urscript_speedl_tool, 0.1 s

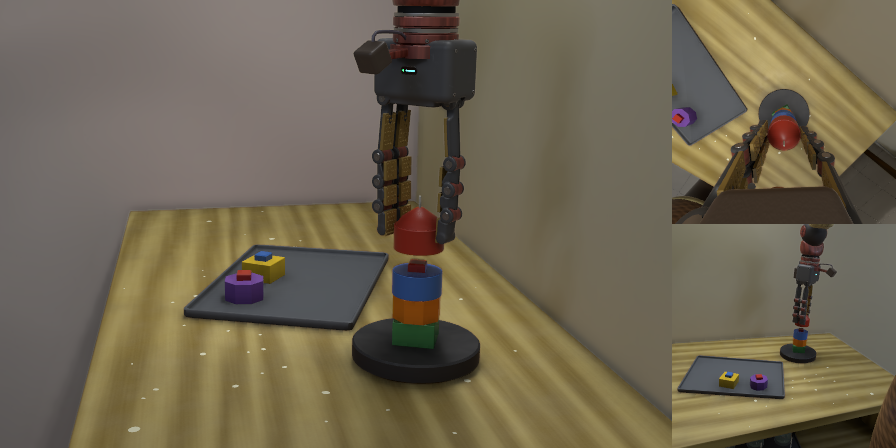R 87 211 833, 0 100 0, 76 0 -65, 50. Camera 1228, 0 25 97, 100 0 0

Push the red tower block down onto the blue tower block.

speedl(in_tool([-0.003, -0.007, 0.031, 0.00, 0.00, 0.00]), a=5)
rq_move(176)
